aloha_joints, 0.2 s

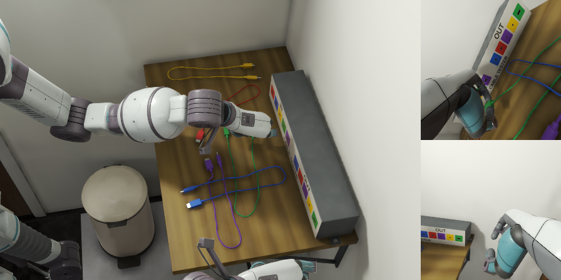R joints 26 59 -22 126 26 -50 70, 643 -256 154, 34 40 -85, 94 -21 28, 14, tips 24 34 133, 26 83 136, 9 54 93. L joints 30 16 -22 113 -9 -83 0, 685 188 44, 17 44 -88, -96 26 -6, 6, tips 24 -39 133, 26 -76 136, 9 -56 78. Torso joints 534. Base. Camera 418 -640 1205, 10 58 -81, 98 -18 -1
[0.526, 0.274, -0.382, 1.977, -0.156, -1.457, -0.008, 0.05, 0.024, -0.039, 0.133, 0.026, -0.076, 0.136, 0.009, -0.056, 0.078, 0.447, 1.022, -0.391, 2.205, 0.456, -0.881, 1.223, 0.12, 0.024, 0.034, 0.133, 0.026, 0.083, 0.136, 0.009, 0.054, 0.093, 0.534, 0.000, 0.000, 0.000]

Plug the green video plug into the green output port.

[0.566, 0.296, -0.424, 2.004, 0.018, -1.420, -0.150, 0.00, 0.025, -0.045, 0.130, 0.028, -0.068, 0.132, 0.009, -0.056, 0.078, 0.446, 1.021, -0.392, 2.203, 0.457, -0.880, 1.222, 0.12, 0.024, 0.034, 0.134, 0.026, 0.082, 0.135, 0.009, 0.054, 0.093, 0.534, 0.000, 0.000, 0.000]
